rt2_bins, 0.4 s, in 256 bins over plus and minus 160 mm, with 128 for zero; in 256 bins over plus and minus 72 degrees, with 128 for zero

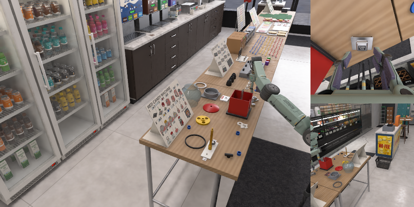R 623 -474 85, -17 12 -98, -57 -82 0, 60. Base. Camera 503 1302 998, 43 -73 -53, -87 -49 -3

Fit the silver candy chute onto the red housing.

0 128 128 117 128 128 128 128 128 128 128
